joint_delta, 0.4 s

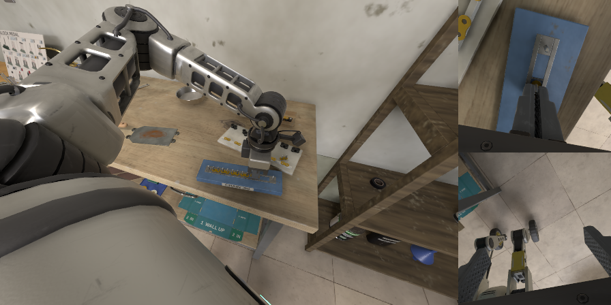R joints -25 127 35 114 -57 81 -139, 373 -279 235, 0 0 -100, 0 -100 0, 110. L joints 101 44 -116 121 -92 70 12, 362 159 41, 0 0 -100, -89 -46 0, 3. Torso joints 438. Base. Head 39 48. Camera 102 49 430, 53 42 -74, 62 -78 0

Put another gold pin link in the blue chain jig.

L495499498497495497500497 B500500500
